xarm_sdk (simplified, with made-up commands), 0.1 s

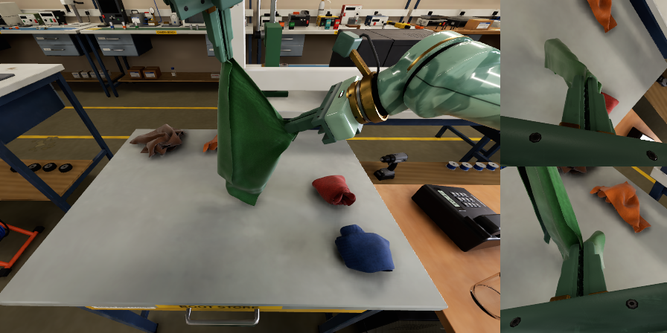R 532 -87 1068, 49 63 -60, 85 -50 18, 3. L 540 42 1197, 42 -4 -91, 52 -81 27, 2. Base. Head 0 43. Camera 197 -1 1268, 73 0 -68, 0 -100 0
right.set_servo_cartesian([532.3, -87.3, 1067.7, 163.7, -51.2, 72.6])
right.set_gripper_position(21)
left.set_servo_cartesian([539.7, 41.8, 1197.4, 163.4, -18.8, 37.9])
left.set_gripper_position(15)
base.move(0.0, 0.0, 0.0)
head.move(0.0, 43.1)

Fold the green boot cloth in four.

right.set_servo_cartesian([530.4, -74.2, 1053.7, 169.8, -54.6, 61.3])
right.set_gripper_position(3)
left.set_servo_cartesian([542.2, 38.3, 1211.1, 165.7, -15.4, 42.7])
left.set_gripper_position(2)
